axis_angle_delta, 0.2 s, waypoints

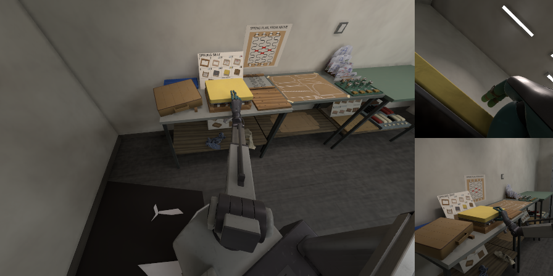R 705 -503 914, 91 -41 8, -8 4 100, 77, tips 15 1 122, 23 93 122, 6 93 123, -9 31 78, -18 32 70. Base. Camera 20 129 1509, 55 -34 -76, -52 -85 0

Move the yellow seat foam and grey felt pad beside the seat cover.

position: 0.0 0.0 0.2; gripper: 7.0; thumb: 0.0 0.4 0.0; index: 0.0 -0.4 0.1; middle: 0.0 -0.5 0.0; ring: 0.0 0.0 0.0; little: 0.0 0.0 0.0
